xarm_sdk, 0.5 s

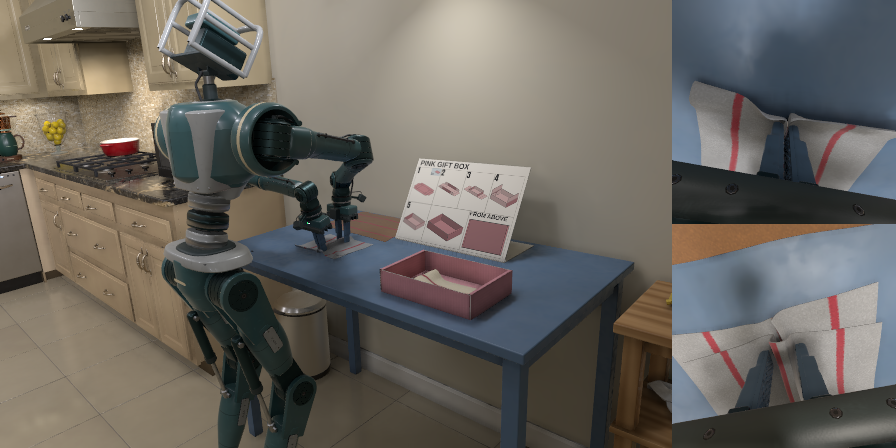R 490 11 820, -3 0 -100, 0 -100 0, 26. L 383 5 816, 24 0 -97, 0 100 0, 4. Base. Camera -709 -1260 1374, 65 71 -28, 72 -69 -7
right.set_servo_cartesian([489.9, 11.4, 820.1, 179.7, 1.9, 0.2])
right.set_gripper_position(201)
left.set_servo_cartesian([383.4, 5.0, 816.0, 179.8, 14.0, 179.9])
left.set_gripper_position(27)
base.move(0.0, 0.0, 0.0)

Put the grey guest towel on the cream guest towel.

right.set_servo_cartesian([489.8, 18.0, 814.8, 179.8, 2.0, 0.5])
right.set_gripper_position(229)
left.set_servo_cartesian([382.7, 5.8, 814.0, 179.7, 13.8, 179.9])
left.set_gripper_position(0)
base.move(0.0, -0.1, 0.0)
